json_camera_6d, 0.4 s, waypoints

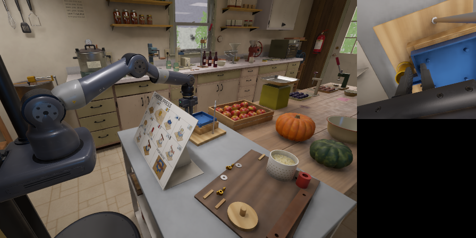R 66 -15 1051, 7 93 37, 82 -26 50, 18. Base. Camera 541, -1 -90 -43
{"arm": {"position": [0.066, -0.015, 1.051], "rotation": [-0.564, -0.263, 0.783, 0.822, -0.263, 0.504], "gripper": 0.018}, "base": [0.000, 0.000, 0.000]}

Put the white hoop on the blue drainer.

{"arm": {"position": [0.079, -0.016, 0.987], "rotation": [-0.296, -0.469, 0.832, 0.952, -0.217, 0.216], "gripper": 0.058}, "base": [0.000, 0.000, 0.000]}
